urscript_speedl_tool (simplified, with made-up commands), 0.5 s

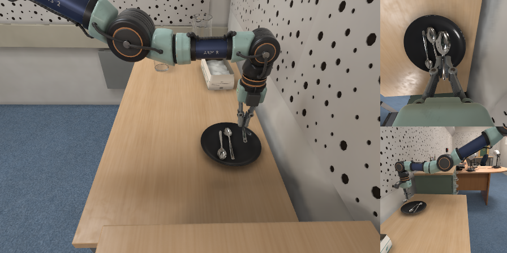R 175 440 512, 0 100 0, 100 0 -5, 5. Base. Camera 1274, 2 67 74, 100 -2 0

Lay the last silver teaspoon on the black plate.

speedl(in_tool([0.001, 0.000, 0.104, 0.00, 0.00, 0.00]), a=5)
rq_move(255)
set_base([0.000, 0.000, 0.000])
